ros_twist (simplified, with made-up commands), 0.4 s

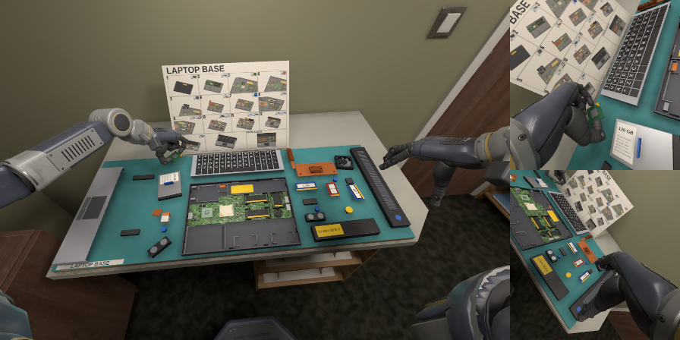R 364 -362 1060, 0 0 -100, 90 44 0, 96, tips 15 -12 123, 21 106 124, 4 106 125, -13 107 122, -28 104 102. L 637 209 907, 0 1 -100, -78 63 0, 18, tips 17 -24 106, 17 -70 107, 6 -44 63, -10 -42 57, -22 -41 51. Base. Camera 110 -8 1430, 65 -6 -76, -9 -100 0

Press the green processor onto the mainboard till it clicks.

right_twist: {linear: {x: 0.000, y: 0.000, z: 0.000}, angular: {x: 0.00, y: 0.00, z: 0.00}}
right_gripper: {position: 0.096}
right_thumb: {thumb_x: 0.000, thumb_y: 0.000, thumb_z: 0.000}
right_index: {index_x: 0.000, index_y: 0.000, index_z: 0.000}
right_middle: {middle_x: 0.000, middle_y: 0.000, middle_z: 0.000}
right_ring: {ring_x: 0.000, ring_y: 0.000, ring_z: 0.000}
right_little: {little_x: 0.000, little_y: 0.000, little_z: 0.000}
left_twist: {linear: {x: -0.100, y: -0.079, z: 0.004}, angular: {x: -0.01, y: -0.01, z: -1.21}}
left_gripper: {position: 0.003}
left_thumb: {thumb_x: 0.000, thumb_y: 0.000, thumb_z: 0.000}
left_index: {index_x: 0.000, index_y: 0.000, index_z: 0.000}
left_middle: {middle_x: 0.000, middle_y: 0.000, middle_z: 0.000}
left_ring: {ring_x: 0.000, ring_y: -0.003, ring_z: -0.002}
left_little: {little_x: 0.000, little_y: 0.000, little_z: 0.000}
cmd_vel: {linear: {x: 0.000, y: 0.000}, angular: {z: 0.000}}
